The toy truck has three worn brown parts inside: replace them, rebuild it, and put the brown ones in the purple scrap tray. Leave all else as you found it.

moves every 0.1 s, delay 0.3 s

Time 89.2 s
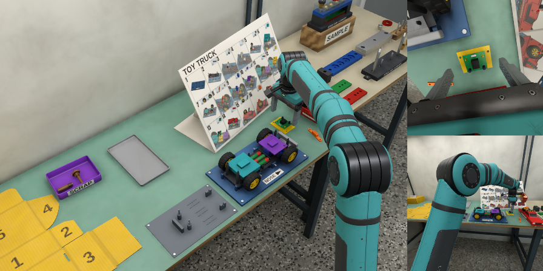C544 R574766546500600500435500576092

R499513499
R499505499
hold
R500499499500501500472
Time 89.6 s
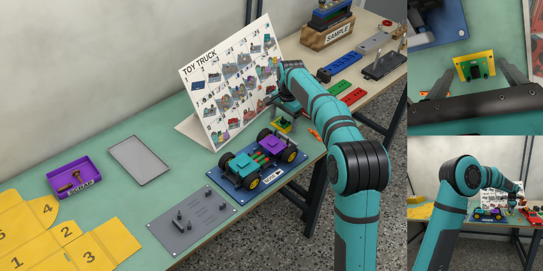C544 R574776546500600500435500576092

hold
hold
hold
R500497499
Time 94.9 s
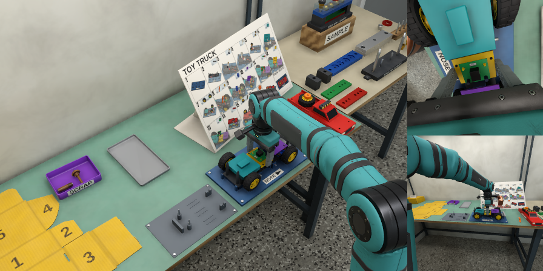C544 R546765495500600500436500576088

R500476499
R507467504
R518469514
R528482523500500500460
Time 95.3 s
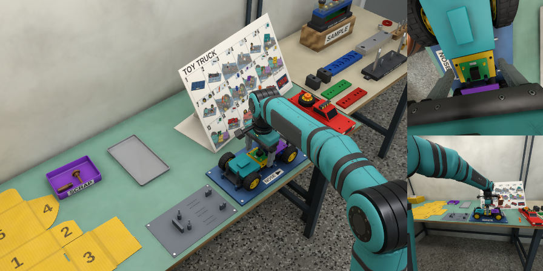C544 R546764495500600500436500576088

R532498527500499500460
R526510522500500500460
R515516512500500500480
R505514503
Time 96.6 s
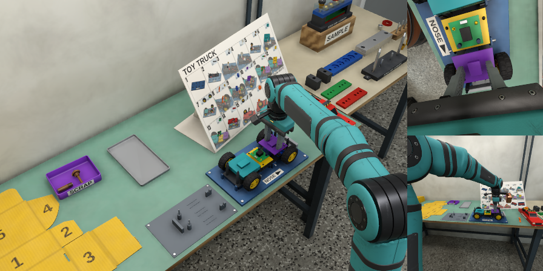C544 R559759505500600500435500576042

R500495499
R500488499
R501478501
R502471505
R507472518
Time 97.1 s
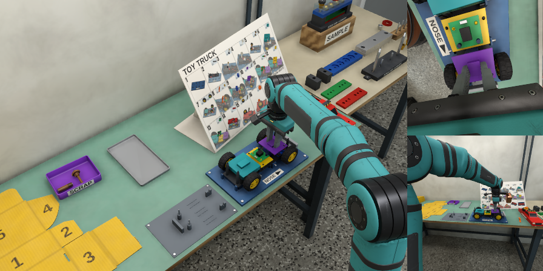C544 R559759506500600500435500576023

R514478536
R521487551
R524495559
R525504559
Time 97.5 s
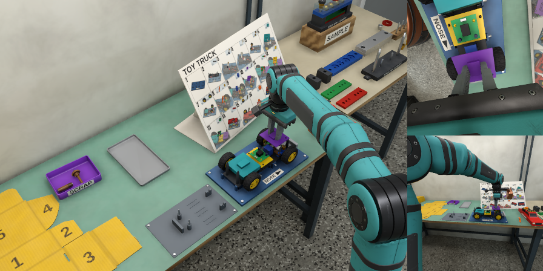C544 R560749510500600500435500576023

R523514557
R520528549
R515542538
R511549525
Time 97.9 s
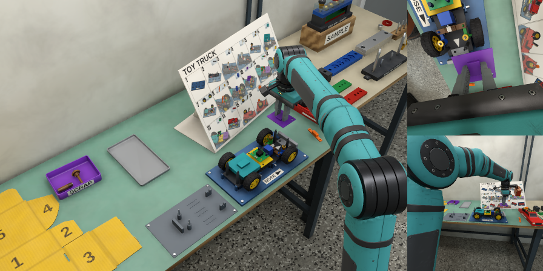C544 R569749531499600499435500576023

R506548513
R502539505
R500529500
R500516499
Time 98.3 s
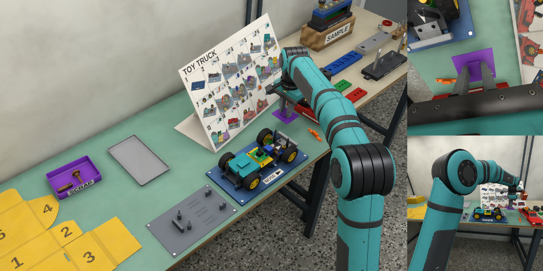C544 R575765545500600499435500576023

R500507499
hold
hold
hold
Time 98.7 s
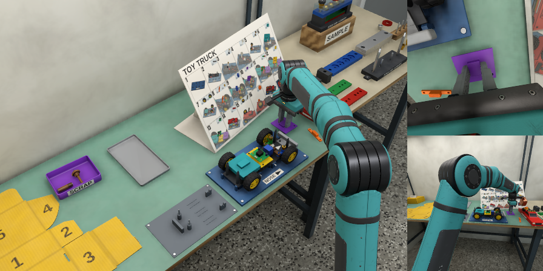C544 R575775546500600500435500576023

R499499499500500500513
hold
hold
hold
R500496498
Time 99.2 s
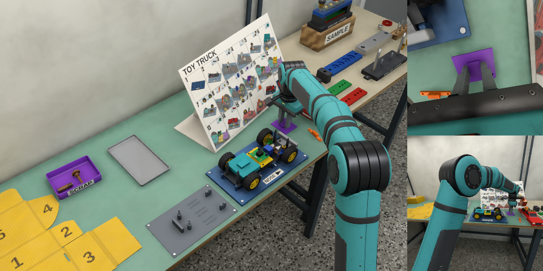C544 R575775546500600500435500576024

R500483497
R498467495501500500506
R494453486
R488449474
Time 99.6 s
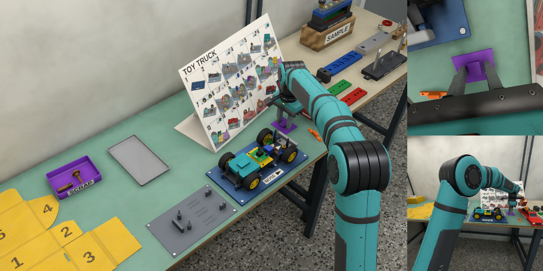C544 R575775546500600500435500576036

R482454461
R478463453
R476473446
R475480444
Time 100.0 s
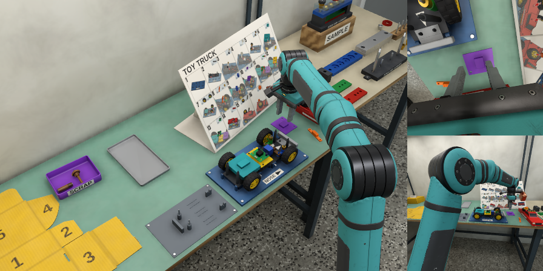C544 R571757538500600501435499576042

R473486441
R474493442
R477506450
R482518461
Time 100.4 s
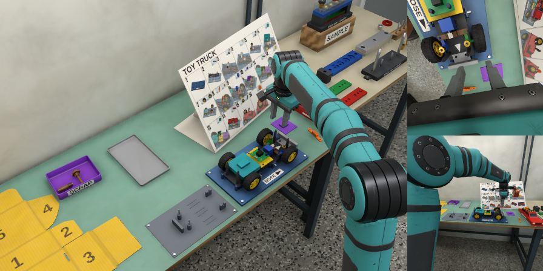C544 R563750521500600501435499576042

R489527477499500500500
R495530489
R499528497
R501524499
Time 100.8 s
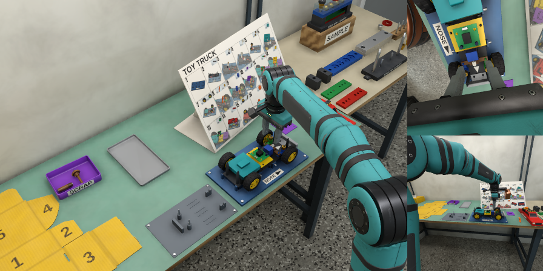C544 R555754503500600501435500576042

R501514499
hold
R500500499
hold
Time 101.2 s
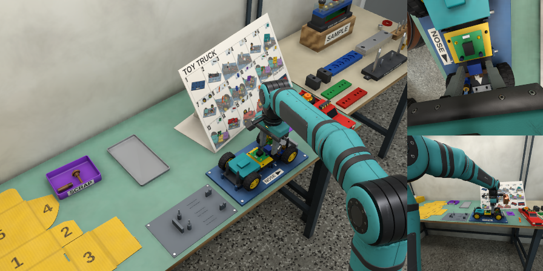C544 R555764502500600500435500576042

hold
R500499499500500500472
hold
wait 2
R500495499
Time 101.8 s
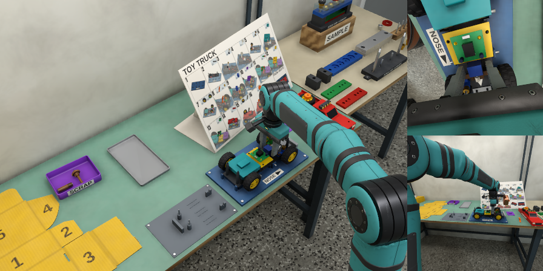C544 R555764502500600500435500576039

R500489499
R500478499
R500466499
R503456502
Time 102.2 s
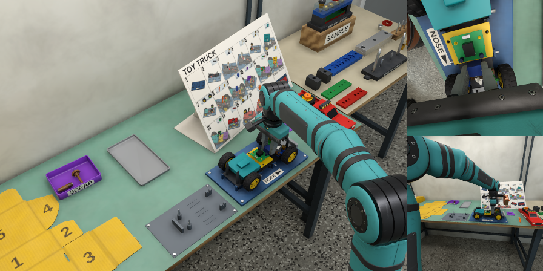C544 R555763502500600500435500576025

R509453507
R520460516
R533473526
R542488533
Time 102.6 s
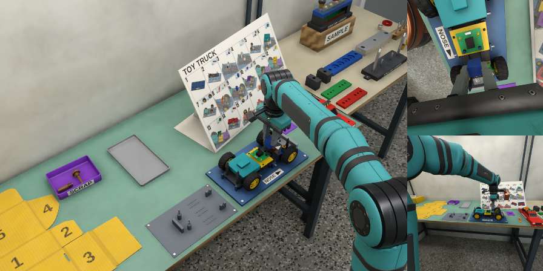C544 R555751503500600500435500576025

R546499537
R544511535
R540523531
R532536525
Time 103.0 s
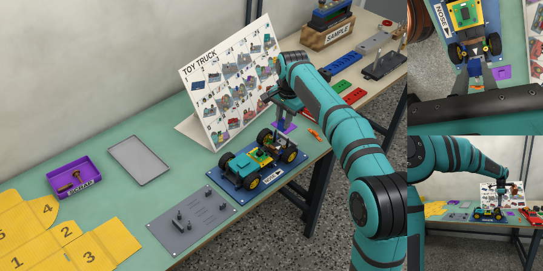C544 R570743514499600500435500576025

R523547518
R514549511
R507543504
R503532501
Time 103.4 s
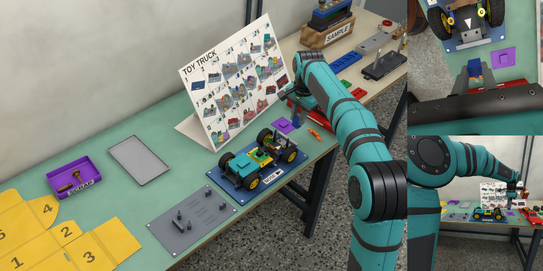C544 R582752524499600499435500576025

R500523499
R500515499
hold
hold
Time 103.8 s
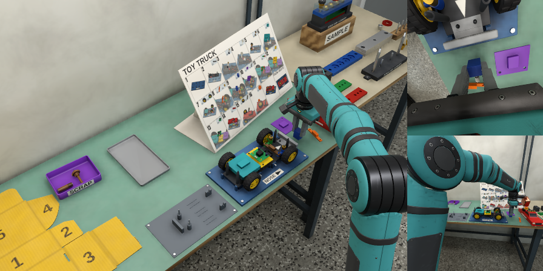C544 R585769526500600500435500576025

hold
hold
R499499499500500500513
hold
hold
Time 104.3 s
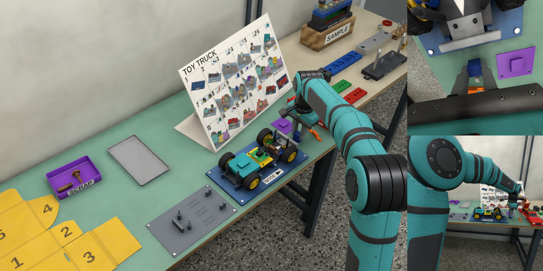C544 R585771526500600500435500576025

hold
R500491498
R500478498
R497463496501500500494
R491452492
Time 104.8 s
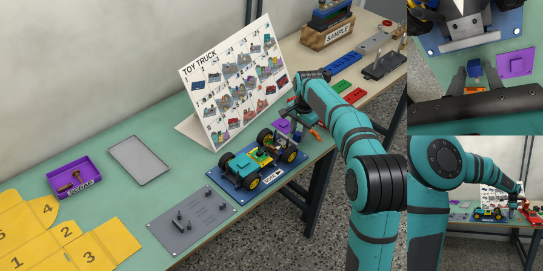C544 R584771526500600500435500576038

R481452485
R471459476
R462472469
R457484464
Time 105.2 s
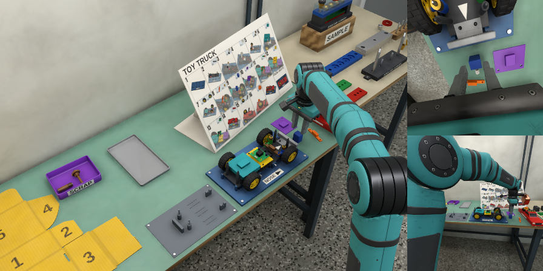C544 R583758525500600500435499576032

R457497464
R460510466
R469520474
R482524484
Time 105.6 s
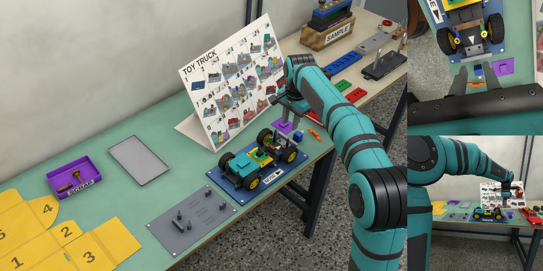C544 R571749515500600501435499576032

R492520493
R498511498
hold
hold
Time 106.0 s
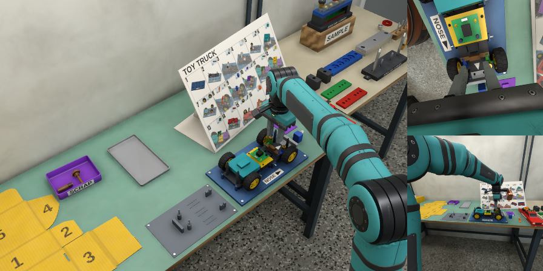C544 R559756506500600501435500576032

hold
hold
R501507499
R501515499
R501519500
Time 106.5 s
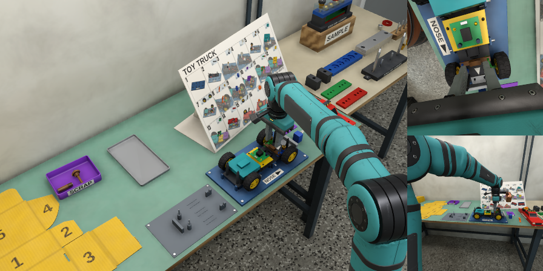C544 R558758505500600500435499576032

R500515499
R500508499
R500502499500500500500
hold
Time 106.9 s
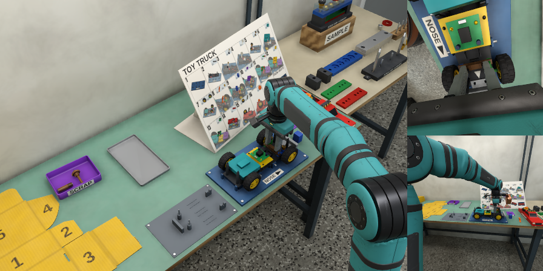C544 R559764506500600500435500576032

R500498499500500500486
hold
hold
hold
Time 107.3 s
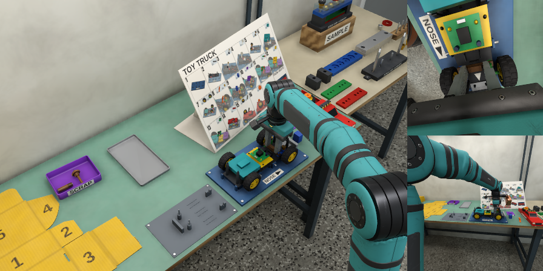C544 R559765506500600500435500576028

R500498499
R500493499500500500504
R500486499
R500476499
R498470498
R488471495
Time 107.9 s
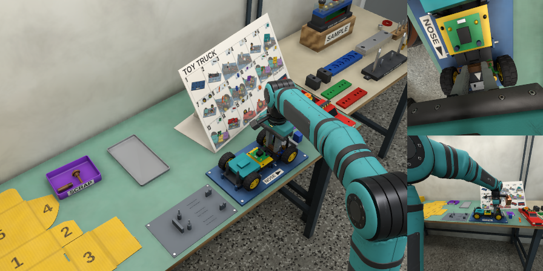C544 R559764506500600500435500576025

R475477492
R457486488
R445491485500501500500
R438496482
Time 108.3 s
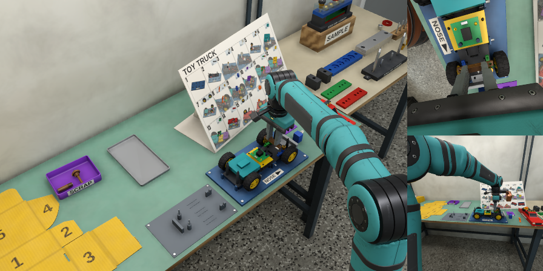C544 R557754505500600500435500576025

R437498482
R437500482
R437501482500501500500
R437502482
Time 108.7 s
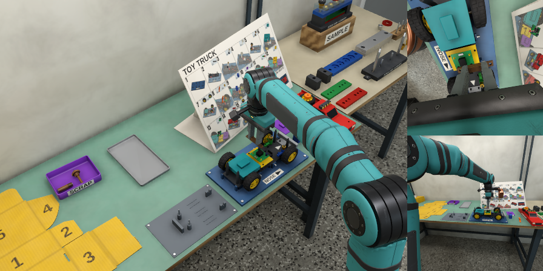C544 R540751501500600500436500577025

R437501482500501501500
R438502482499501501500
R438503483
R438503484500501501500
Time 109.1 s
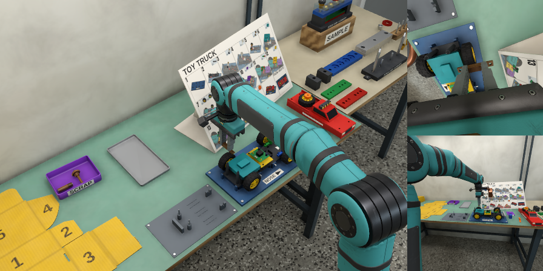C544 R513752493501600501437500577025

R437502484500501501500
R437502485
R437503486500501500500
R437503488
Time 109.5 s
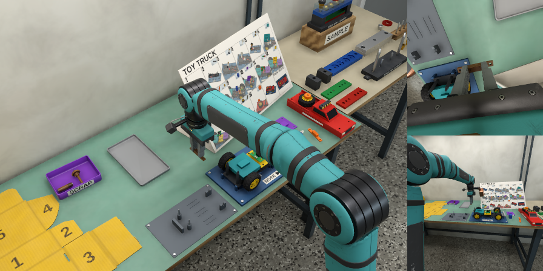C544 R490753488501600500438500578025

R437502490500501501500
R437502492500501501500
R437503494
R436503496500501501500
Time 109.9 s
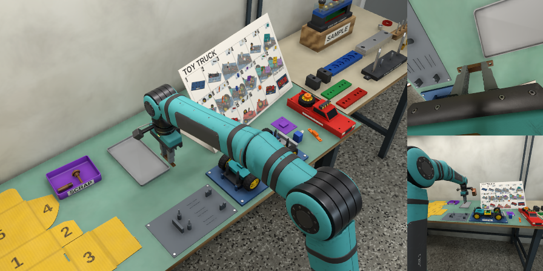C544 R469754483501600500439500579025

R436502499
R437502504500501501500
R438503508
R438506511500501501500
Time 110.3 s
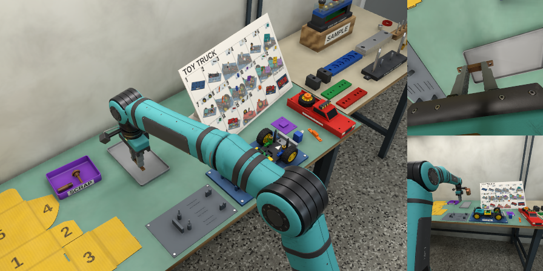C544 R445756481501600500439500580025

R440508511
R450513509500502501500
R463517507
R481513504
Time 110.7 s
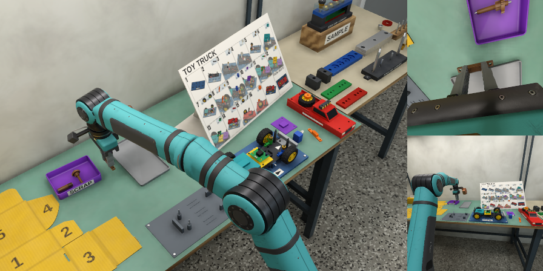C544 R421757483501600500440500580025

hold
R500498499500500500500
R502497499
R501499500
